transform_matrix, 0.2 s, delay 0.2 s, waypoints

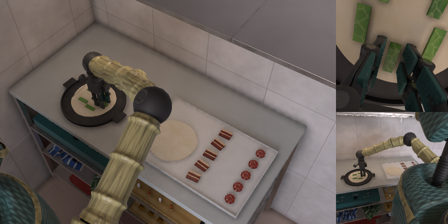R 736 265 29, 0 -1 -100, 100 2 0, 27. Camera -16 -600 1340, 51 35 -78, 55 -83 -1
matrix: -0.018 1.000 -0.005 0.736 1.000 0.018 -0.006 0.265 -0.006 -0.005 -1.000 0.029; gripper: 0.027

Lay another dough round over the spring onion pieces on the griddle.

matrix: 0.089 0.996 -0.006 0.735 0.996 -0.089 -0.006 0.259 -0.006 -0.006 -1.000 0.051; gripper: 0.033
